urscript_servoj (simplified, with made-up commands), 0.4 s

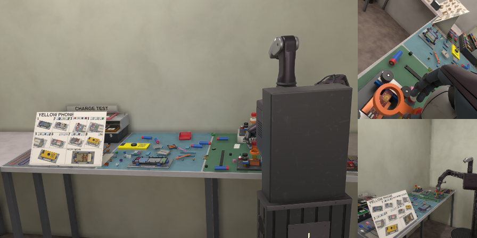R joints 105 36 -118 110 100 -31 -8, 455 -11 102, 0 0 -100, 27 96 0, 26, tips 13 20 104, 20 58 105, 5 58 105, -8 34 56, -18 32 50. Torso joints 611. Base. Camera -1104 437 669, 96 -6 -26, -8 -100 -5
servoj([1.8246, 0.6334, -2.0585, 1.9180, 1.7441, -0.5488, -0.1424])
rq_move(174)
set_thumb([0.013, 0.020, 0.104])
set_index([0.020, 0.058, 0.105])
set_middle([0.005, 0.058, 0.105])
set_ring([-0.008, 0.034, 0.056])
set_little([-0.018, 0.032, 0.050])
set_torso([0.611])
set_base([0.000, 0.000, 0.0000])

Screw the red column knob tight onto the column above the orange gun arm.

servoj([1.7976, 0.6344, -2.0276, 1.8600, 1.7997, -0.5788, -0.2249])
rq_move(144)
set_thumb([0.012, 0.016, 0.104])
set_index([0.020, 0.063, 0.105])
set_middle([0.005, 0.063, 0.105])
set_ring([-0.008, 0.034, 0.055])
set_base([0.000, 0.000, -0.0006])
